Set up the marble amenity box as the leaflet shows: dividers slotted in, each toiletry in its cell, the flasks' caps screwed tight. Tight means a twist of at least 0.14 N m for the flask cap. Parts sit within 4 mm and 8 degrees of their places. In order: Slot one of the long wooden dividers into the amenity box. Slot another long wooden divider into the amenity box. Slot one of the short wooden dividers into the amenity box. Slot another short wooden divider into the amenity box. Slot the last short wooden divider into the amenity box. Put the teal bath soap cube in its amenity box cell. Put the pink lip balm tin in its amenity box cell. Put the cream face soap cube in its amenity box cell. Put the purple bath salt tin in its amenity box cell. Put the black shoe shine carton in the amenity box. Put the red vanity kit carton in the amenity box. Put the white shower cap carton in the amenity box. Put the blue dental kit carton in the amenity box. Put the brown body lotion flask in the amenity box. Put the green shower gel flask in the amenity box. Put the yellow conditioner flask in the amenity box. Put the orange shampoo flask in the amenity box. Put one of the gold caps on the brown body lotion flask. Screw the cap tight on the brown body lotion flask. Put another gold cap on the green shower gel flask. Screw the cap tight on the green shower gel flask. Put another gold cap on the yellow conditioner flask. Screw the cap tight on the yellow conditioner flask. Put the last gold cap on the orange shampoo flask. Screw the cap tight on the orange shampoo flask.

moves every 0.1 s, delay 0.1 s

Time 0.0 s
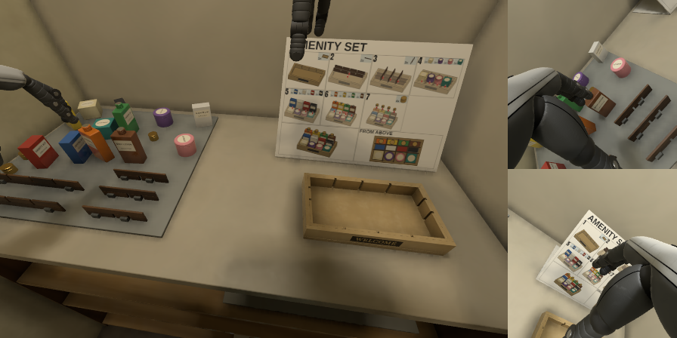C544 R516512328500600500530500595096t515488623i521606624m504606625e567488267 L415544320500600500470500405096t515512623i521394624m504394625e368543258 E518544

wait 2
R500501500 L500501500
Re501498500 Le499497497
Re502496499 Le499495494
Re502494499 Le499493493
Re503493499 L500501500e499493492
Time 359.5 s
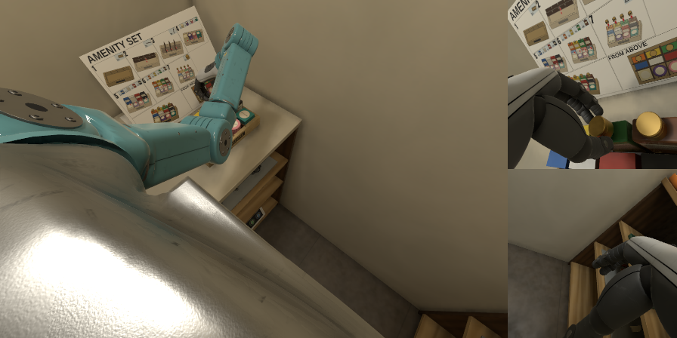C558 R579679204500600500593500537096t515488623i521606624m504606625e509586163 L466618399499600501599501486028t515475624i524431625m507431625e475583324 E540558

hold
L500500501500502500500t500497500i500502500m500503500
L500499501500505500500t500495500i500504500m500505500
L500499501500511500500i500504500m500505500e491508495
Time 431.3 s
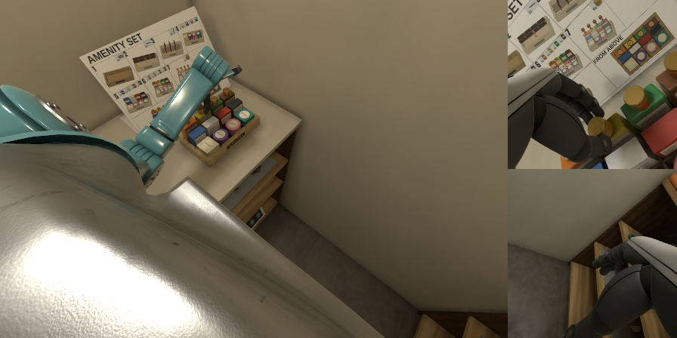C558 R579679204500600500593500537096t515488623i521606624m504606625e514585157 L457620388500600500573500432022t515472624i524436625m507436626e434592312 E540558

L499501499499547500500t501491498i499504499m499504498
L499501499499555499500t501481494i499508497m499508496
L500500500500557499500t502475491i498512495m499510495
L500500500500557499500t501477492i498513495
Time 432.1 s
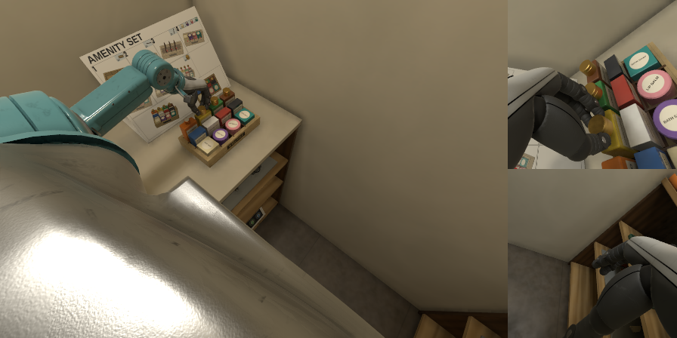C558 R579679204500600500593500537096t515488623i521606624m504606625e514585158 L456621387499600499440498420017t515470624i524437625m506438624e402570310 E540558

L499500501500551499500
L499500501500552499500
L500500501500553499500
L500501501500553499500
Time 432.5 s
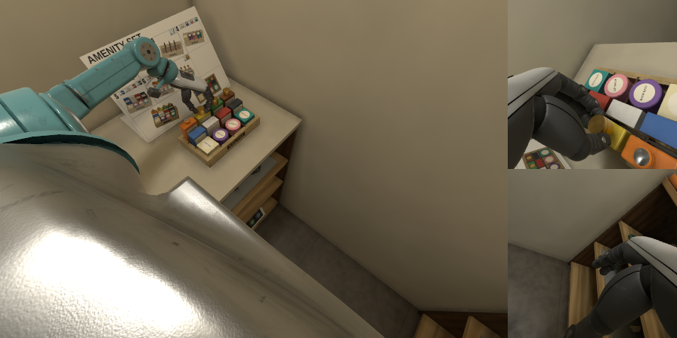C558 R579679204500600500593500537096t515488623i521606624m504606625e514585158 L456621388500600499402500481017t515470624i524437625m506438624e409566323 E540558

L500501501500552500500
L501500500500544500500
L501499500500525500500
L500499500500509501500
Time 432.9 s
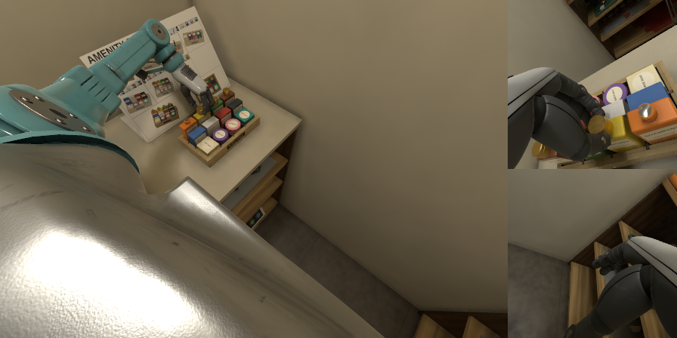C558 R579679204500600500593500537096t515488623i521606624m504606625e514585157 L456621388501600499411501545017t515470624i524437625m506439624e425563335 E540558

Lt502479493m500508497
Lt501485495i498510496m500506498
Lt501487496i498509497m500505498
L500500500500498500500t500494499i499504499m500502499
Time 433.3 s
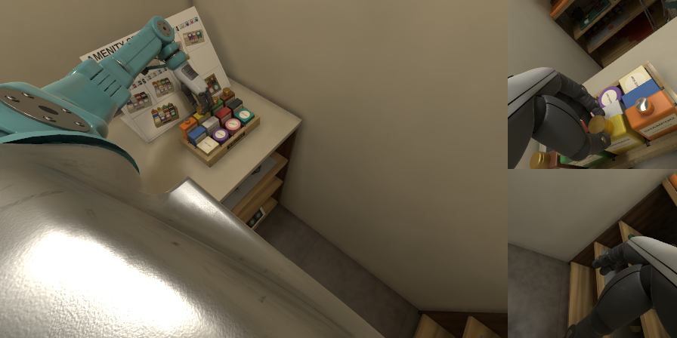C558 R579679204500600500593500537096t515488623i521606624m504606625e514585157 L456621388500600499412500548018t515470624i524437625m506438625e426563335 E540558

L500500500500495500500t501500500i500500501m500500499
L500500500500480500500t500501500i500499500m500499500
L500500500500462501500t500501500i500498500m500498500
L499500499500451500500t500501500m500498500e450498466
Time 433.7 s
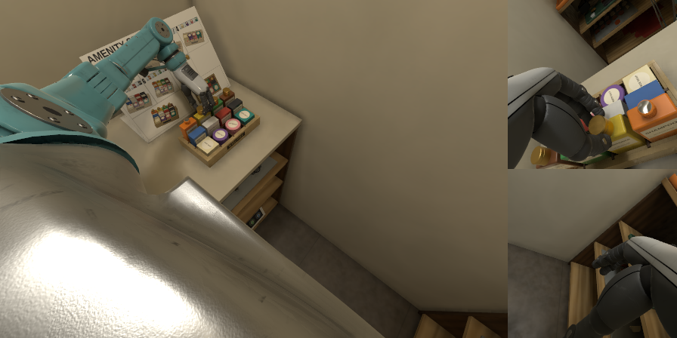C558 R579679204500600500593500537096t515488623i521606624m504606625e514585157 L456621388500600499405500530021t515472624i524435626m506437625e417565330 E540558

L499499500501448500500t500502500i500497500m500497500
L500499500501448500500
L502500499500449499500e474503469
L503499499500450498500m500498500e490524468
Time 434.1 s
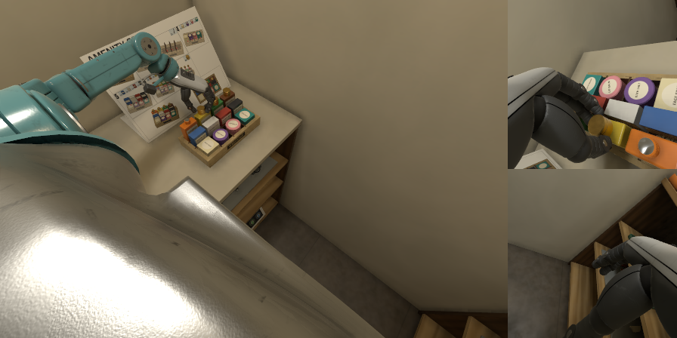C558 R579679204500600500593500537096t515488623i521606624m504606625e514585158 L456621388498600499409498459026t514474624i524432626m506434625e402562317 E540558

L501499500501450499500e500531472
L500499501501449500500
L500500501501449501500e518532487
L500500501500448501500
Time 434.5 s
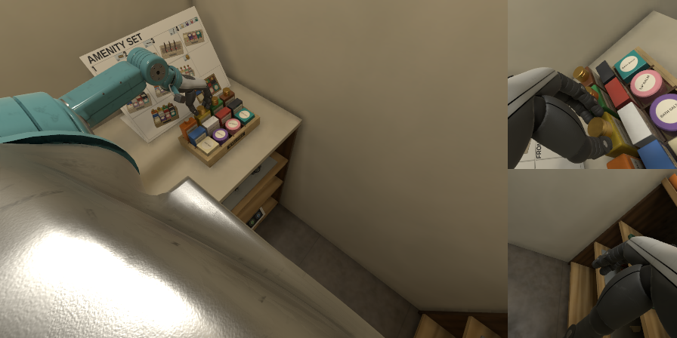C558 R579679204500600500593500537096t515488623i521606624m504606625e514585158 L456620388500600499459499409027t514474624i524432626m506432625e404575308 E540558

L501500500500448500500
L501500500500448500500
L501500500500448501500
L501501500500448502500
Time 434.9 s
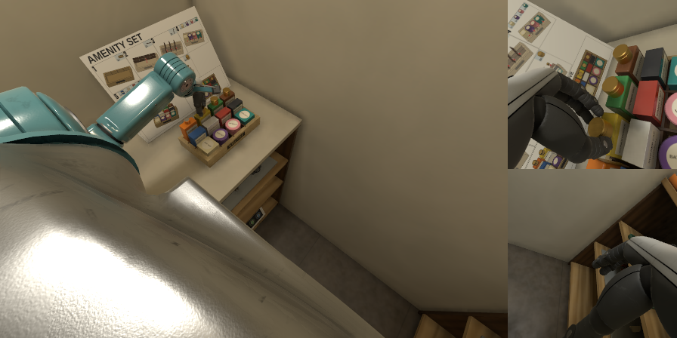C558 R579679204500600500593500537096t515488623i521606624m504606625e514585158 L456620388501600500531499405027t514474624i524432626m506432625e420587309 E540558

L502501500499449501500
L502500499499464501500
L502500499499484501500
hold
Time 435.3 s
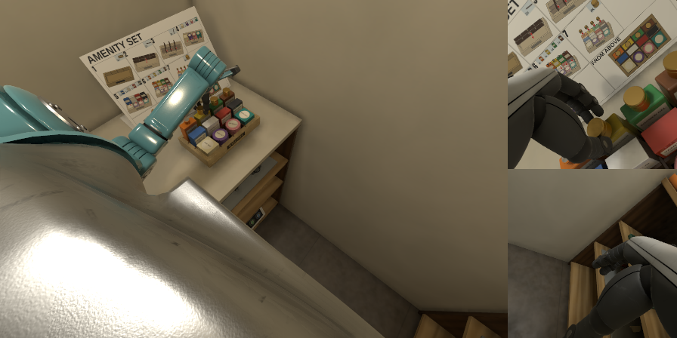C558 R579679204500600500593500537096t515488623i521606624m504606625e514585157 L456620388501600500579499439028t514474624i524432626m506432625e435591315 E540558

hold
L500500500
Lt501497501i500505500m500503501
L500500500500502500500t501496501i500506500m500504501
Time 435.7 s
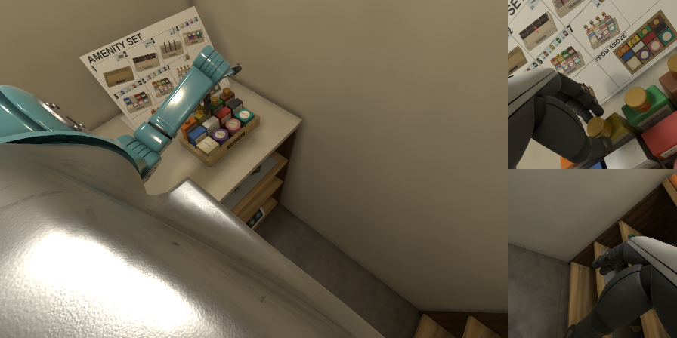C558 R579679204500600500593500537096t515488623i521606624m504606625e514585157 L457620388500600499580499440026t515474624i524433626m506432625e436591315 E540558

L499500499500506500500t501495500i500506500m500505500
L499500499500512500500i500502499
L499500499500520500500t501489497i499506498m500505498e477496493
L499500499500533500500t501479493i498510497m499509496
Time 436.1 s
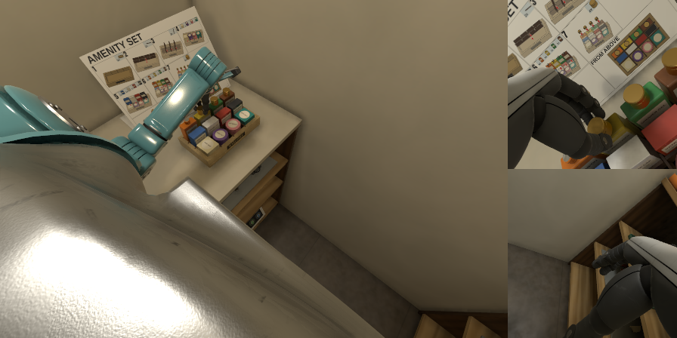C558 R579679204500600500593500537096t515488623i521606624m504606625e514585157 L456620388500600500569500427019t516471625i524437625m506436626e430590313 E540558

L499500499500544500500t502474490i498513496m499512495
L499500500500549499500
L499500500500550499500i498514495m500512495
L499500500500550499500t501476491
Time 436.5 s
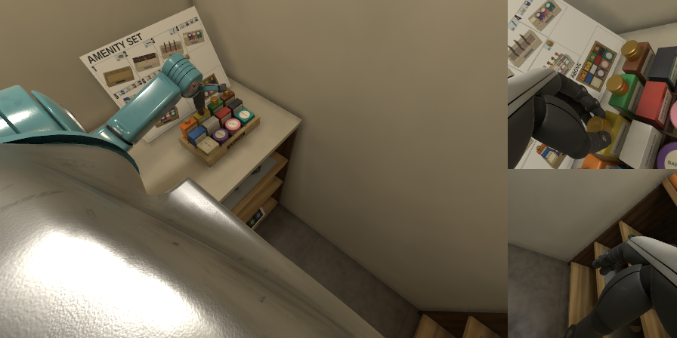C558 R579679204500600500593500537096t515488623i521606624m504606625e514585157 L456621388500600499509499400016t516469624i525438625m506436625e413583307 E540558

L500499500500544499500
L499499500500526499500e481479502
hold
L500499500
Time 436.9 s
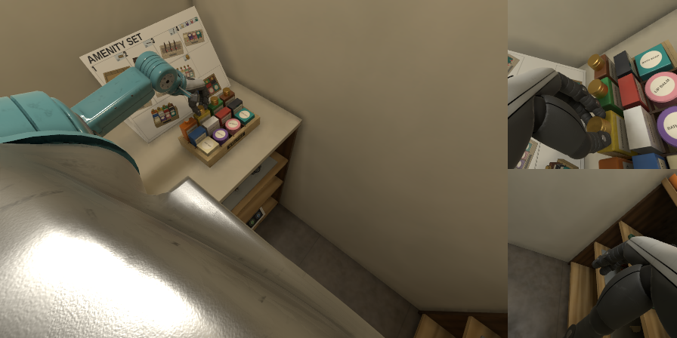C558 R579679204500600500593500537096t515488623i521606624m504606625e514585157 L456621387500600500469500405016t516469624i525438625m506436625e404575307 E540558

L500499500500500500500
hold
hold
L500500500500507500500
L500500500500517500500
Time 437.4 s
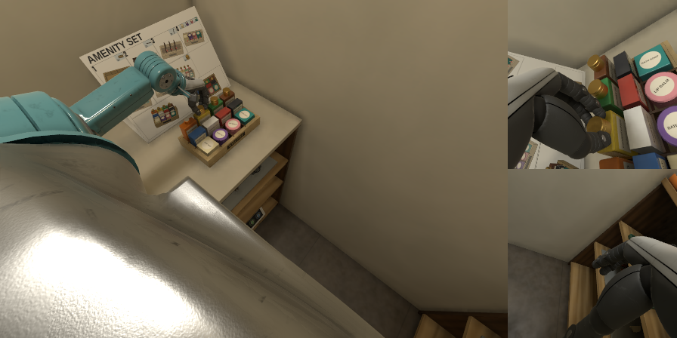C558 R579679204500600500593500537096t515488623i521606624m504606625e514585157 L456620387500600500465500406016t516469624i525438625m506436625e403574307 E540558

L499500500500523500500
L499500501500524500500
L500499501500524500500
L500499500500524500500
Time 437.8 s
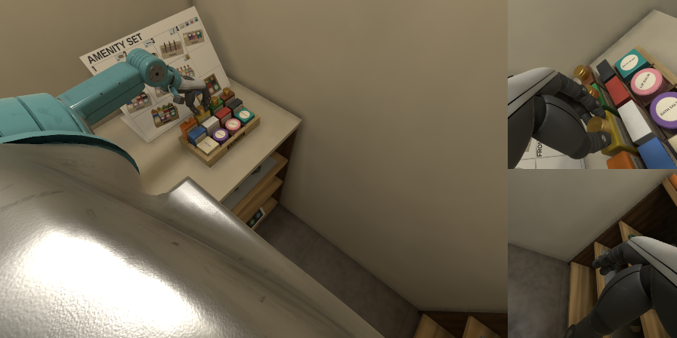C558 R579679204500600500593500537096t515488623i521606624m504606625e514585157 L456621388500600500436500423016t516469624i525438625m506436625e400567310 E540558

L500499500500524500500
L500500500500524500500
L500500500500525500500
L500500500500525500500
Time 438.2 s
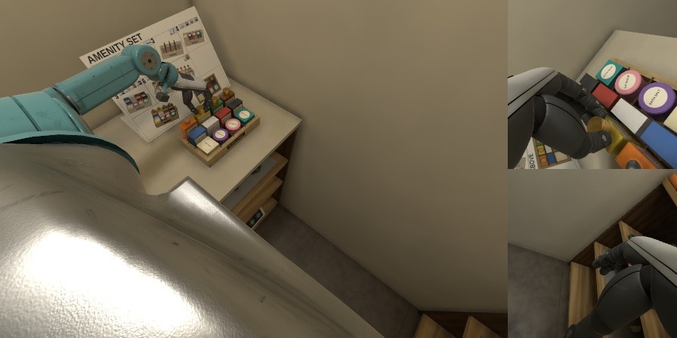C558 R579679204500600500593500537096t515488623i521606624m504606625e514585157 L456621388500600500414500449016t517469624i525438625m506437625e401564315 E540558

L499500501500524500500
L499499501499524500500t498476490
L500499500500525500500
L500499500500525500500t495476491m500510496
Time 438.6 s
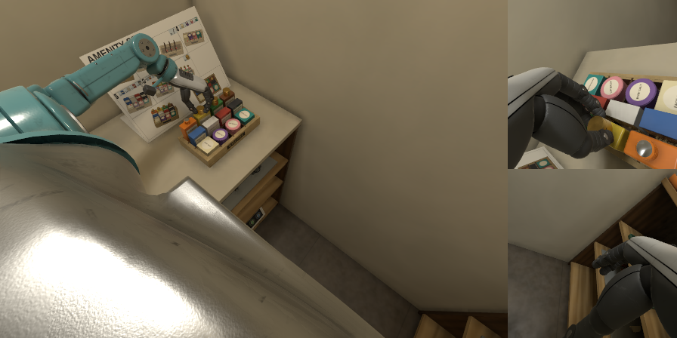C558 R579679204500600500593500537096t515488623i521606624m504606625e514585157 L456621388500600499402500482016t520468624i525438625m506438625e407564321 E540558

L500499500500525500500
L500499500500524500500
L500499500500520500500t492477491i497514495
L500499500500514500500
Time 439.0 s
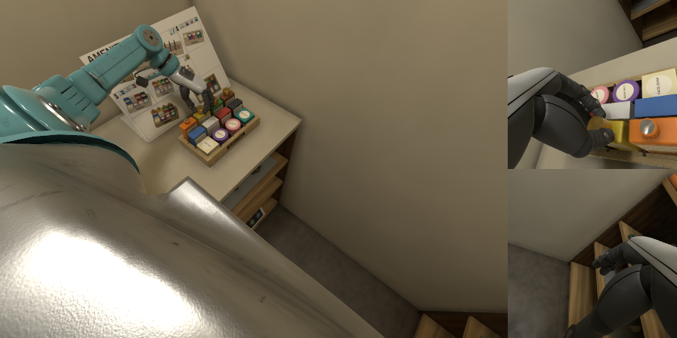C558 R579679204500600500593500537096t515488623i521606624m504606625e514585157 L456621388501600499401501514015t521468624i525438625m505438625e414565327 E540558

L500499500500510501500
L500499500500509501500t490478491i497513495
L500500500500498500500
L500500500500494499500
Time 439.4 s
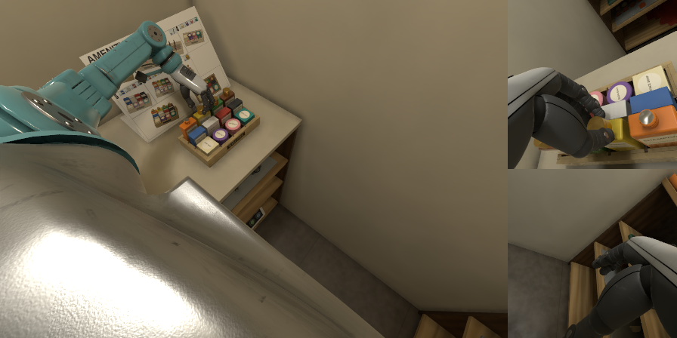C558 R579679204500600500593500537096t515488623i521606624m504606625e514585157 L456621388501600499402501521015t521468624i524438625m505438625e417565329 E540558

Lt488478491
hold
hold
L500499500t494487496i499508498m501506498
Lt499498500i500501500m500501500
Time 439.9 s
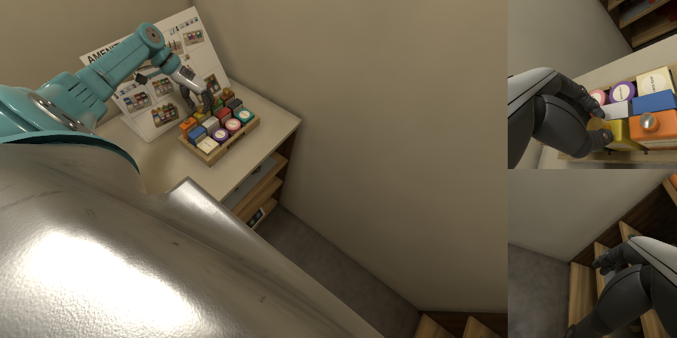C558 R579679204500600500593500537096t515488623i521606624m504606625e514585157 L456621388501600499402501518016t520468624i524438625m505437625e416565328 E540558

L500498500t500501500i500499500m500499500
L499497499t499501500i500499500m500499500
L500492499t499501499i500498499m500498499
L499486499t499502500i500497500m500498500
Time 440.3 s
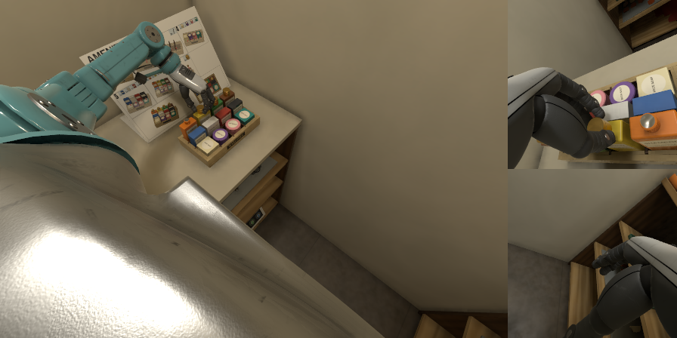C558 R579679204500600500593500537096t515488623i521606624m504606625e514585157 L456619388501600500402501518020t521471624i524436625m505435626e415564328 E540558

L492482494t497507500i500493500m500493500
L485484487t496511500i500490500m501490500
L476491479500497500500e472496478
L470498474500495500500t497505500e474509468
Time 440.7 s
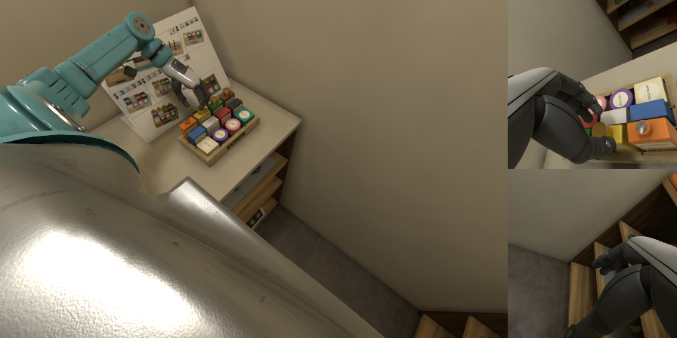C558 R579679204500600500593500537096t515488623i521606624m504606625e514585157 L450613383501600500401501517039t517480624i524426625m506426625e407561323 E540558

L465503470499491500500e476517460
L462505469499485500500e476518453
L463506470500481500500
L466505473500480500500
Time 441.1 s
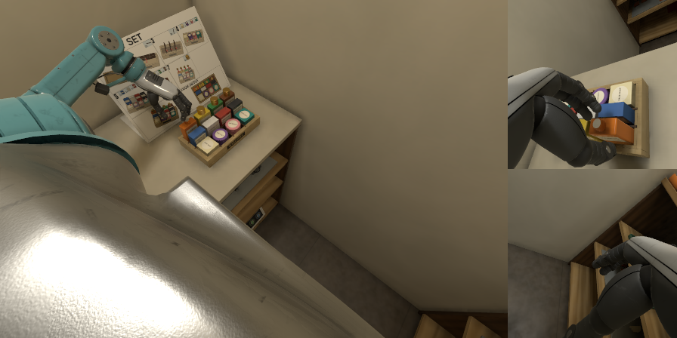C558 R579679204500600500593500537096t515488623i521606624m504606625e514585157 L435614370502600500400502498042t515482624i524425625m506424625e397568304 E540558

L470504476499480501500
L472504477499480501500
L472504478500480500500
L472504477500480500500
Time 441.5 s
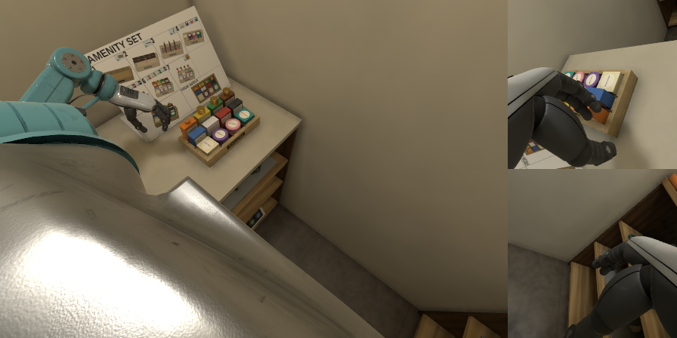C558 R579679204500600500593500537096t515488623i521606624m504606625e514585157 L423616360501600500405501469042t515482624i524425625m506424625e394573286 E540558

L473504477500480500500
L473504477499481500500
L473504478500481500500
L473504478500480500500
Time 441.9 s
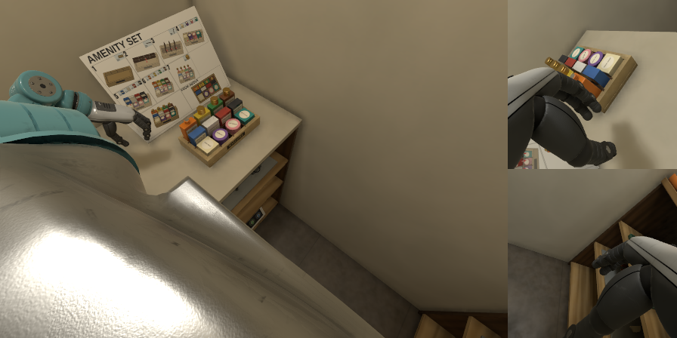C558 R579679204500600500593500537096t515488623i521606624m504606625e514585157 L412617351501600501418501443042t515482624i524425625m506424625e395575269 E540558

L473504477500480501500
L473504477499480501500
L473504478500480500500
L473504478500480500500
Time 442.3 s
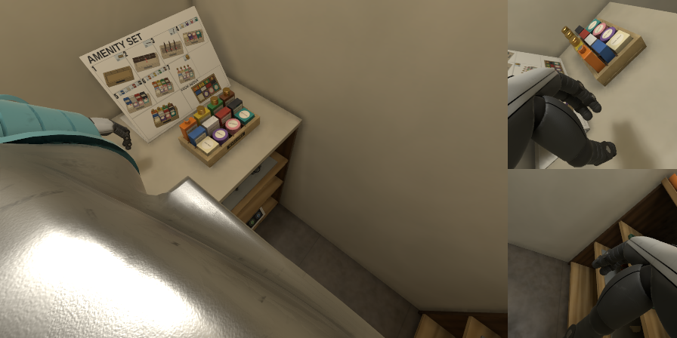C558 R579679204500600500593500537096t515488623i521606624m504606625e514585157 L400619341501600501438501422042t515482624i524425625m506424625e398576255 E540558

L473504477500480500500
L473504477500480500500
L473504477500481500500
L472504478500481500500
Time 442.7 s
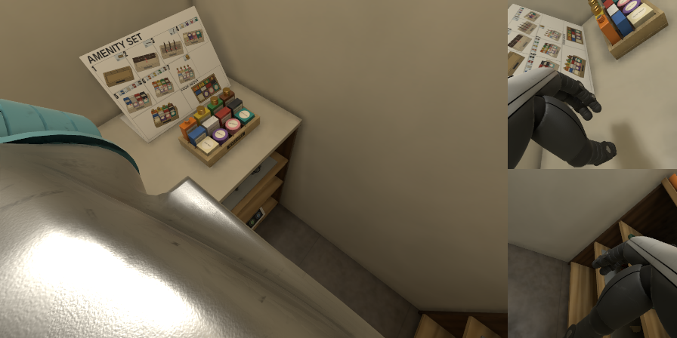C558 R579679204500600500593500537096t515488623i521606624m504606625e514585157 L389621332501600501462501407042t515482624i524425625m506424625e403576244 E540558

L472505477500480501500
L473504477499480501500
L473504477500480500500
L473504478500480500500
